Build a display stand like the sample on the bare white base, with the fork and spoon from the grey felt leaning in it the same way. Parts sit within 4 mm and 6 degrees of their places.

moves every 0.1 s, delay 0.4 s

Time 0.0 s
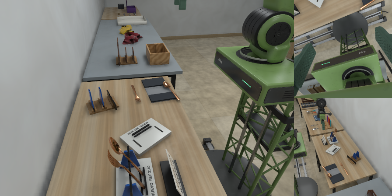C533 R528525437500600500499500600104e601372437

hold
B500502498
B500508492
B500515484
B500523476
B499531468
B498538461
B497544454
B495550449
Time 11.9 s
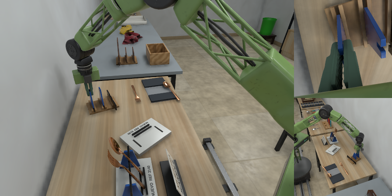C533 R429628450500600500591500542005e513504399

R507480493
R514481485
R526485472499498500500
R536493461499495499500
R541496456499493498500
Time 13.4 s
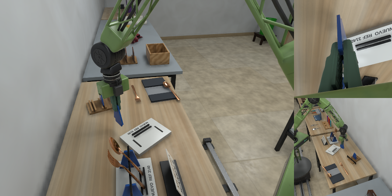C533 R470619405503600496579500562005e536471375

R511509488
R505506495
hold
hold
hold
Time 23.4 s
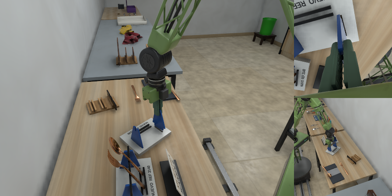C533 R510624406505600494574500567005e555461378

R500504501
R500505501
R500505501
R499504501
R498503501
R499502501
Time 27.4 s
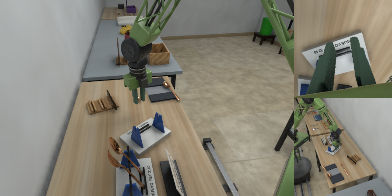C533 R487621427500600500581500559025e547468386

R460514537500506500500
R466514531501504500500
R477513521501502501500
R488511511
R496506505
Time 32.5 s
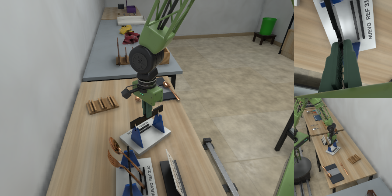C533 R499618396500600499433500574005e555458368

R500502501500499500500
R500503502
R500504502
R500505500
R500505500
R499505500
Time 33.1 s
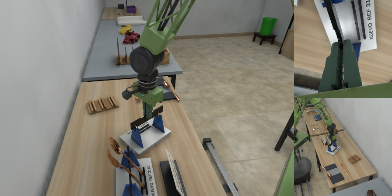C533 R499619396499600500433500574005e554458368

R500505500
R500505500
R500505500
R500505500
R500505500
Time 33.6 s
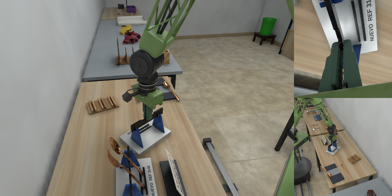C533 R499622396500600499432500574005e552459369

R500505500
R500506500
R500505500
R500504500
R500504500
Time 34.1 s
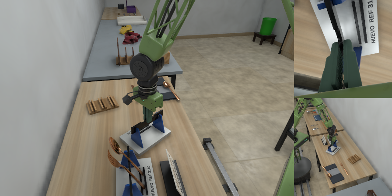C533 R499624396499600499432500574005e550461370

R500503500
R500500500
hold
hold
hold
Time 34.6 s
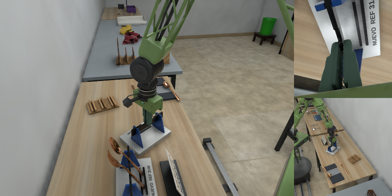C533 R499627396500600499432500574005e548462371

hold
hold
R500500500500500500514
hold
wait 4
R500493500
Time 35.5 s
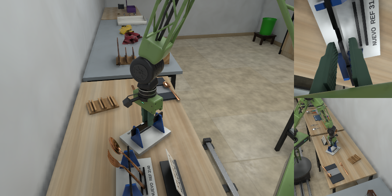C533 R499627396500600500432500574020e548462371

R500485501500500500497
R503478508500499500500
R505477517500497500500
R511483532500493500500
R516493545500489500500
R517502552500484500500
R517505551501480500500
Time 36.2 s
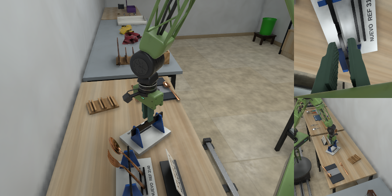C533 R499621397500600500432500573017e553459369

R517508550501478500500
R517509550500478500500
R517511550500478499500
R517512550501478500500
R517512550501478500500
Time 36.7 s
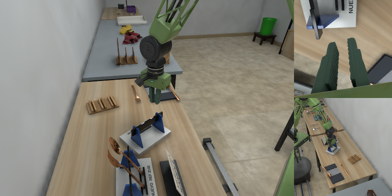C533 R507618421499600499416500554017e561459381

R517512550501478500500
R517513549501479500500
R517514549501479500500
R517515549500479500500
R516516549500481500500
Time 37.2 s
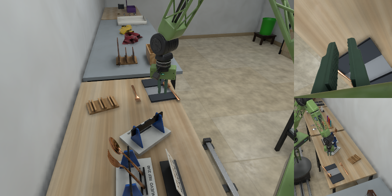C533 R517623449500600499401500514017e563466400

R515516545501486500500
R513515538501491500500
R509513526501495500500
R505511515
R502506506
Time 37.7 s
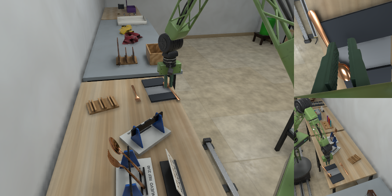C533 R527631476500600499403500475017e567476420

hold
R500500499500500500500
hold
R500501500
R499505499
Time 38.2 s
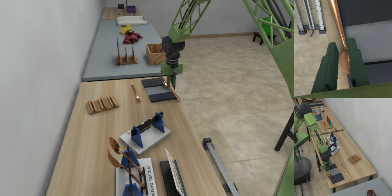C533 R531638489500600500406500466017e568483429

R499511499
R499514500
R500514500
R500511500
R500506500
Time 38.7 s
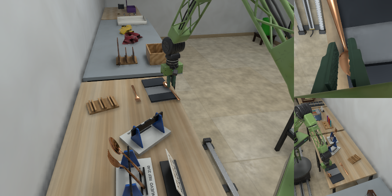C533 R531639489500600500406500466017e568483430

R500502500
R500501500
R500501500500500500483
R500500500
hold
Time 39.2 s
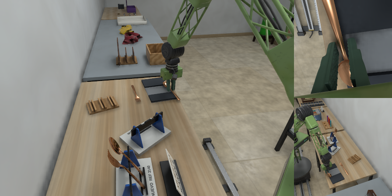C533 R531645489500600500406500466017e566487433

hold
hold
hold
R500492500
R499483498
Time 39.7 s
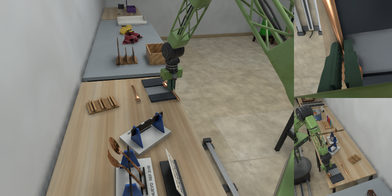C533 R531645489500600500406500466007e566487433

R496474488499504499500
R492471476497510497500
R489474466495518494500
R488480461494525491500
R489485461494529489500
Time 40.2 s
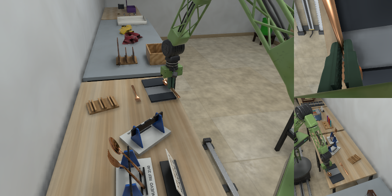C533 R531640488500600500406500467006e567485431

R490487463494531488500
R490490464495532486500
R490491464495533485500
R490491463497533484500
R490491463498532482500
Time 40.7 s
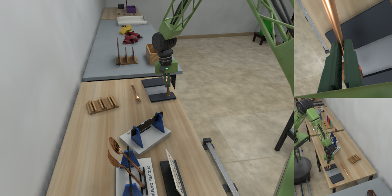C533 R525628468512599488401513509006e563477418

R489491462499531481500
R490491463500530480500
R490491463501529479500
R489493463502529478500
R489492463503528477500
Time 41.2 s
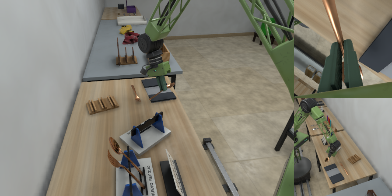C533 R519623448528591470433541561006e554478412

R489492463504527476500
R489492463505525475500
R489492464506524474500
R489492464507524473500
R489492463507523473500
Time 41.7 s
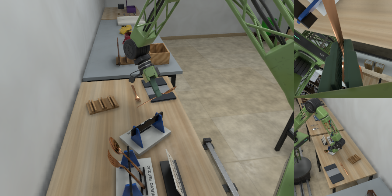C533 R513618427543578454495553585006e544481407

R488492462508520473500
R487492461508518473500
R486494460506514478500
R486497461505509484500
R489501470503505491500
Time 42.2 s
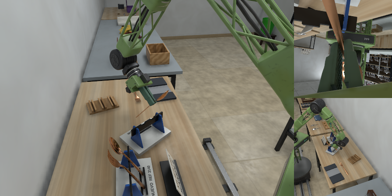C533 R507614407554560441555528579006e533486401

R493504482501503497500
R497503492
R499501497
hold
hold
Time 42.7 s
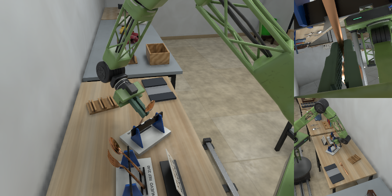C533 R500612388560548436573500568006e523490393

R500501500
R500503500
R500504501499501500500
R500504501
R500504500499501500500
R500505500
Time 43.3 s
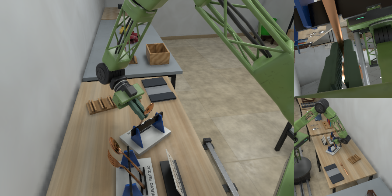C533 R499613386559548435574500567006e522490392

R500505501
R500505500
R500504500
R499504500
R499503500
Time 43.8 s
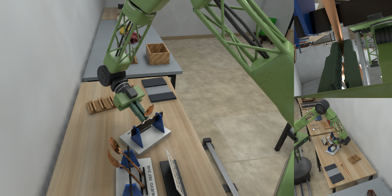C533 R499616387558547433575501566006e521492394

R500502500
hold
hold
R500500500
hold
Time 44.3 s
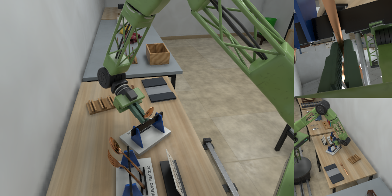C533 R499617387558547433575501566006e520494394

hold
hold
R500500500500500500511
hold
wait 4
R495497505
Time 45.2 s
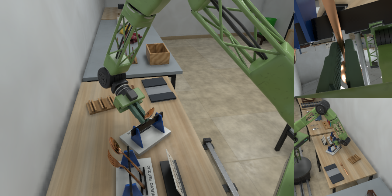C533 R499618387558547433575501566014e520494394

R491494512
R488494522501501500500
R487496532503501501500
R488503543508502503500
R490510551514503505500
R492514554519505508500
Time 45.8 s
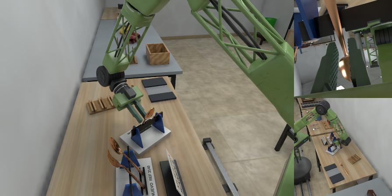C533 R497616389558547433575501566018e520494395

R492516553522506509500
R492515554522507510500
R492516554522508511500
R493515555522508511500
R491514555521508512500
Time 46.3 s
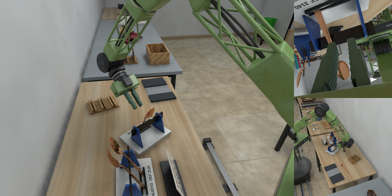C533 R491619413550564442579494561018e525495404

R491515555521509513500
R492515555520510513500
R491515554519510513500
R491516554518509513500
R493515549514507511500
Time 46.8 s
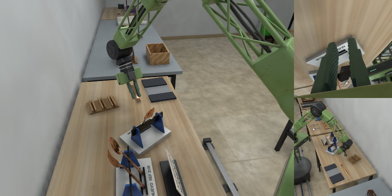C533 R487627443528590467589489545018e534491410

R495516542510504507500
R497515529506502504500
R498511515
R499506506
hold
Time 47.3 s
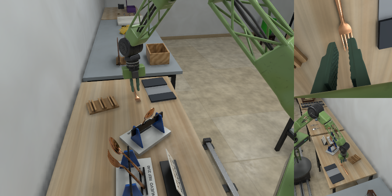C533 R483635473504600495596498526018e540492418

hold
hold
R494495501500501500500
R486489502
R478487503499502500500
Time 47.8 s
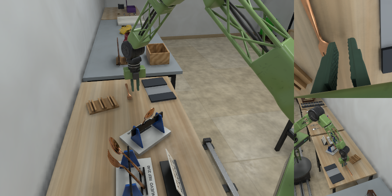C533 R482640481500600500597500524018e539496422

R474490505
R480500504499502500500
R490508501
R497508501
hold
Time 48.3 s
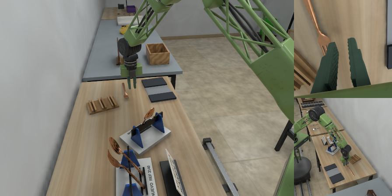C533 R476636482500600500597500523018e537497421

R500500500
hold
R499500501
R494500506501500500500
R490501511
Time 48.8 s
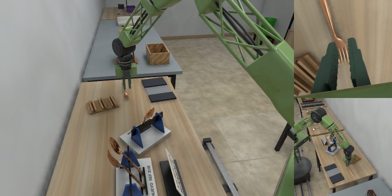C533 R470638483500600499598500521018e534501422

R490504511501500500500
R492506510502500501500
R495505505
R498502502
R500500500500500500500
R500500500
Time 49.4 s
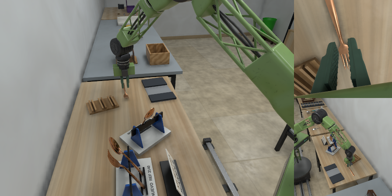C533 R467638487500600500598500521018e532504424

R500501500
R500505501
R500511501499500500500
R500515501
R500515500
R500511500
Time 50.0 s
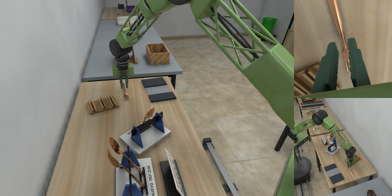C533 R466640488500600501598500521018e531505425

R500507500
hold
hold
R500500500500500500482
hold
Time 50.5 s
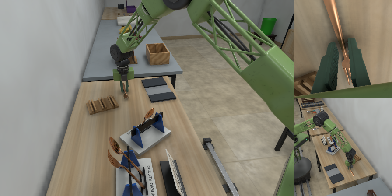C533 R466647489500600500598500521018e530509427

hold
hold
hold
hold
R500492500
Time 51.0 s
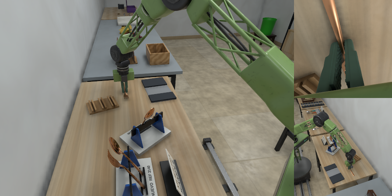C533 R466647489500600500598500521007e529510427

R500482499
R502470496499500499500
R504463490497499499500
R510458475493497498500
R517459460489494497500
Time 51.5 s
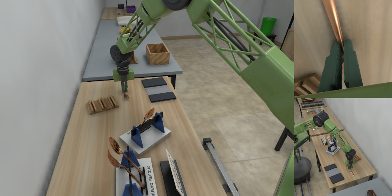C533 R466646489500600500598500521006e530509427

R520464451485492495500
R522471447481491494500
R523477446480490493500
R526479445480490492500
R526480444481490491500
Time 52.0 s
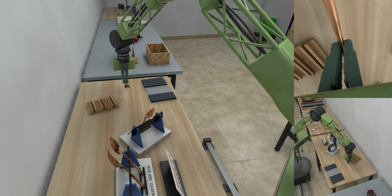C533 R469628481502600493597500524006e536496419

R526482443481490491500
R526483443481490490500
R527484444482490489500
R527486445483490488500
R527488444483490488500
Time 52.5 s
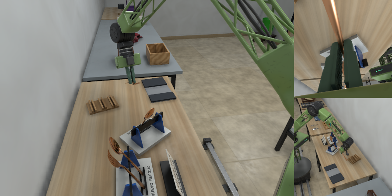C533 R483613448519590460590500543006e540487411

R528493445483490488500
R527499446485491488500
R522511454489493490500
R517521463493496494500
R511522478496498497500
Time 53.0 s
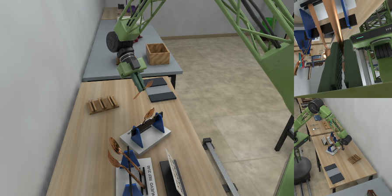C533 R497604417544567440581500559006e536484402

R505517491
R501510499
hold
R500500500
hold
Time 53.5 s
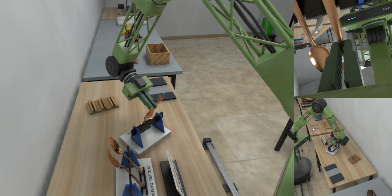C533 R508610395559548435574500567006e528488397

hold
R500502500
R500505501
R500506501500501499500
R500505501
R500505500
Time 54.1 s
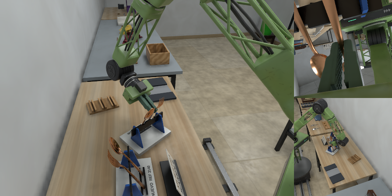C533 R508613394559548435574500568006e527489398

R500505500
R500505501
R500505501
hold
R500500500
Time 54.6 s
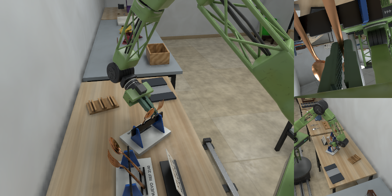C533 R508616395559547435574500567006e526491399

hold
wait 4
R499500500501500500512
hold
hold
hold
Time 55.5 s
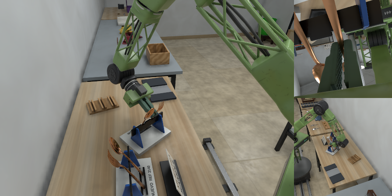C533 R508617395559547435574500567006e525492400

hold
R497497504
R493494508
R488489513
R483485518500500500537
R483479519
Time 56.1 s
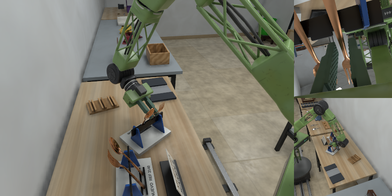C533 R508617395559548435574499567018e525492399

R485476516
R490480511
R494488506
R497495503
hold
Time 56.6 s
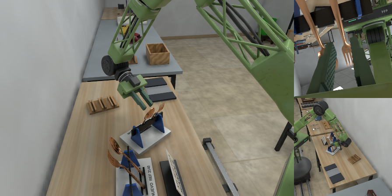C533 R501610403559548435574499567030e526492401

hold
hold
hold
hold
hold
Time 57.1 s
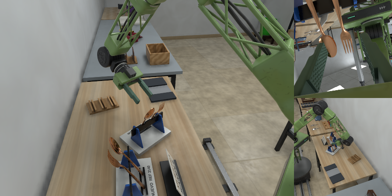C533 R498604406559548435574499567055e527491401

hold
hold
hold
hold
hold
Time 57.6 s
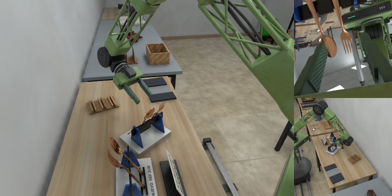C533 R498604406559548435574499567055e527491401

hold
hold
